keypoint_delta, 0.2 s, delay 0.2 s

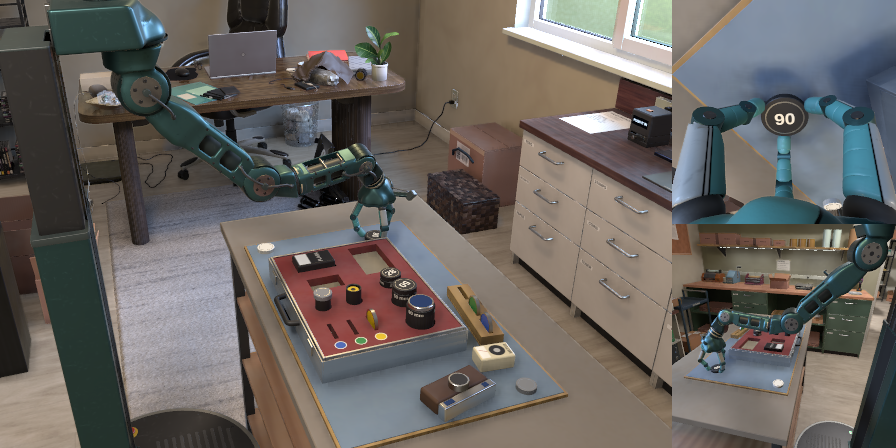R 97 861 1644, -1 100 0, -68 0 -74, 54, tips 0 -34 152, 31 18 152, -31 18 152. Base. Camera 885, -1 45 89, 100 1 0

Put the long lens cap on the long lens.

R502462488489500489509500511t500505499i495497499m507497498 B500500500
